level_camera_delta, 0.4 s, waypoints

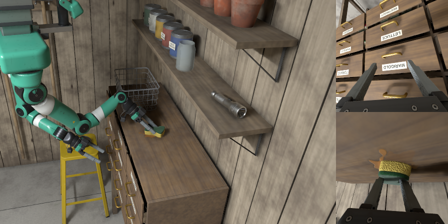R -4 937 1362, 75 65 -13, 18 -1 98, 37. L -296 1145 1371, 84 54 -3, 4 0 100, 80. Base. Camera 1242, 4 52 85, 100 -7 0

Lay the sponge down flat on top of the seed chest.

R448504491499500501497 L499500500 B500500500
